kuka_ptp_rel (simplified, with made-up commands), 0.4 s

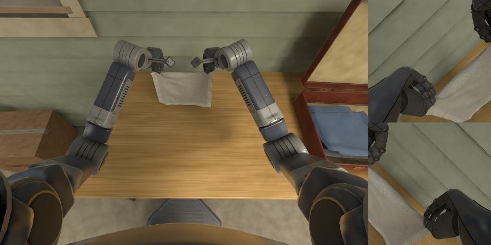R joints 15 43 -41 82 16 -69 17, 634 -84 1059, 16 4 -99, 96 22 17, 0, tips 16 45 122, 20 60 126, 4 57 125, -12 52 122, -27 54 109. L joints 17 40 -37 85 15 -71 14, 629 112 1060, 16 -4 -99, -97 18 -17, 0, tips 15 -45 122, 22 -58 125, 5 -56 124, -12 -52 122, -27 -54 109. Torso joints 716. Base. Head 1 60. Camera 102 1 1560, 50 1 -87, 2 -100 0

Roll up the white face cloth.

R: PTP_REL {A1 1.07, A2 -3.09, A3 -0.66, A4 2.15, A5 -0.94, A6 -0.39, A7 -0.15}
R: GRIP(0.1)
L: PTP_REL {A1 1.08, A2 -3.63, A3 -0.80, A4 3.20, A5 -1.74, A6 -0.53, A7 -0.17}
